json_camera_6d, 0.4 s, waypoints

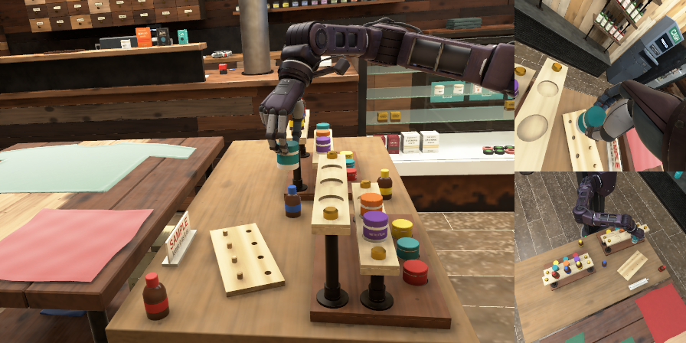R 55 -49 769, 5 94 34, -59 30 -75, 34, tips 13 12 104, 20 58 105, 5 59 105, -8 36 47, -18 35 43. Base. Camera 477, -7 -94 -34
{"arm": {"position": [0.055, -0.049, 0.769], "rotation": [0.805, 0.158, -0.572, -0.590, 0.303, -0.748], "gripper": 0.034, "thumb": [0.013, 0.012, 0.104], "index": [0.020, 0.058, 0.105], "middle": [0.005, 0.059, 0.105], "ring": [-0.008, 0.036, 0.047], "little": [-0.018, 0.035, 0.043]}, "base": [0.000, 0.000, 0.000]}

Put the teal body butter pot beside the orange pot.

{"arm": {"position": [0.141, -0.087, 0.805], "rotation": [0.984, 0.000, -0.179, -0.168, 0.340, -0.925], "gripper": 0.020, "thumb": [0.014, 0.032, 0.101], "index": [0.019, 0.049, 0.103], "middle": [0.005, 0.049, 0.102], "ring": [-0.009, 0.035, 0.047], "little": [-0.018, 0.035, 0.043]}, "base": [0.000, 0.000, -0.001]}
